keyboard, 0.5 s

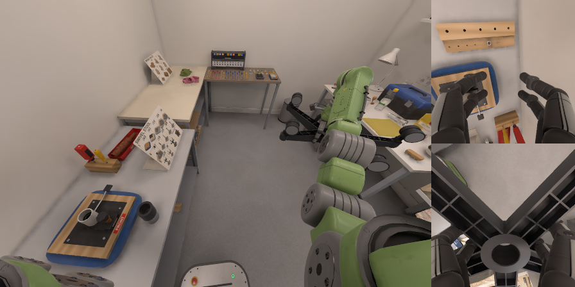R 492 459 518, 0 100 0, 43 0 90, 118, tips 17 -64 145, 18 70 144, -18 46 146, -18 -40 146. L -767 519 61, -26 97 5, -94 -26 22, 56, tips 19 36 146, 18 -36 147, -18 -37 147, -18 37 147. Base. Camera 1550, 0 71 70, 100 0 0

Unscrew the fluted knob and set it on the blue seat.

R> s1 x15 L> d57 f38 w42 k1 e13 l3 x17 thumb 0 -8 0 index 0 8 0 middle 0 8 0 ring 0 -8 0
